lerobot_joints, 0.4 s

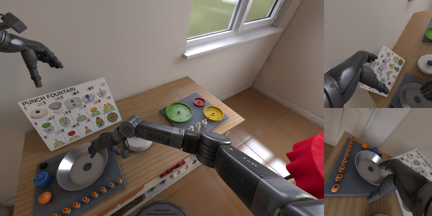R joints 54 -7 -80 70 78 -46 -36, 339 261 874, -3 21 -98, -15 97 21, 96, tips 15 -12 123, 21 106 124, 4 106 126, -13 107 121, -28 102 104. L joints 66 58 -21 102 64 -105 22, 470 390 1216, 0 0 -100, -100 0 0, 96, tips 15 12 123, 21 -106 124, 4 -106 125, -13 -107 122, -28 -104 102. Torso joints 365. Base. Head 0 46. Camera 75 4 1458, 69 0 -72, 0 -100 0
{"right_j1.pos": 54.0, "right_j2.pos": -6.5, "right_j3.pos": -80.1, "right_j4.pos": 70.2, "right_j5.pos": 77.9, "right_j6.pos": -46.4, "right_j7.pos": -35.9, "right_grip.pos": 100, "right_thumb_x.pos": 15.0, "right_thumb_y.pos": -12.3, "right_thumb_z.pos": 123.0, "right_index_x.pos": 20.9, "right_index_y.pos": 105.8, "right_index_z.pos": 124.1, "right_middle_x.pos": 4.3, "right_middle_y.pos": 105.7, "right_middle_z.pos": 125.7, "right_ring_x.pos": -12.5, "right_ring_y.pos": 106.5, "right_ring_z.pos": 121.4, "right_little_x.pos": -27.9, "right_little_y.pos": 101.9, "right_little_z.pos": 103.6, "left_j1.pos": 65.8, "left_j2.pos": 57.5, "left_j3.pos": -21.4, "left_j4.pos": 101.5, "left_j5.pos": 63.8, "left_j6.pos": -105.5, "left_j7.pos": 22.0, "left_grip.pos": 100, "left_thumb_x.pos": 15.1, "left_thumb_y.pos": 12.0, "left_thumb_z.pos": 123.1, "left_index_x.pos": 21.1, "left_index_y.pos": -105.7, "left_index_z.pos": 124.2, "left_middle_x.pos": 4.0, "left_middle_y.pos": -106.1, "left_middle_z.pos": 125.3, "left_ring_x.pos": -12.5, "left_ring_y.pos": -106.7, "left_ring_z.pos": 121.6, "left_little_x.pos": -28.1, "left_little_y.pos": -104.4, "left_little_z.pos": 102.2, "t1.pos": 365.0, "forward.pos": 0.0, "left.pos": 0.0, "turn_left.pos": 0.0, "pan.pos": 0.0, "tilt.pos": 45.8}

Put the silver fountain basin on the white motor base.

{"right_j1.pos": 54.5, "right_j2.pos": -6.9, "right_j3.pos": -85.1, "right_j4.pos": 66.5, "right_j5.pos": 82.6, "right_j6.pos": -41.4, "right_j7.pos": -39.4, "right_grip.pos": 72, "right_thumb_x.pos": 15.2, "right_thumb_y.pos": 6.6, "right_thumb_z.pos": 124.2, "right_index_x.pos": 20.8, "right_index_y.pos": 84.3, "right_index_z.pos": 125.6, "right_middle_x.pos": 4.4, "right_middle_y.pos": 87.8, "right_middle_z.pos": 124.9, "right_ring_x.pos": -12.5, "right_ring_y.pos": 87.7, "right_ring_z.pos": 121.5, "right_little_x.pos": -27.6, "right_little_y.pos": 88.4, "right_little_z.pos": 108.9, "left_j1.pos": 46.6, "left_j2.pos": 68.6, "left_j3.pos": -12.9, "left_j4.pos": 105.6, "left_j5.pos": 76.4, "left_j6.pos": -90.0, "left_j7.pos": 11.0, "left_grip.pos": 73, "left_thumb_x.pos": 15.3, "left_thumb_y.pos": -6.8, "left_thumb_z.pos": 124.2, "left_index_x.pos": 21.0, "left_index_y.pos": -87.0, "left_index_z.pos": 125.5, "left_middle_x.pos": 4.0, "left_middle_y.pos": -88.1, "left_middle_z.pos": 125.3, "left_ring_x.pos": -12.4, "left_ring_y.pos": -88.4, "left_ring_z.pos": 121.6, "left_little_x.pos": -28.1, "left_little_y.pos": -95.4, "left_little_z.pos": 106.2, "t1.pos": 365.4, "forward.pos": 0.0, "left.pos": 0.0, "turn_left.pos": 0.0, "pan.pos": 0.0, "tilt.pos": 45.8}
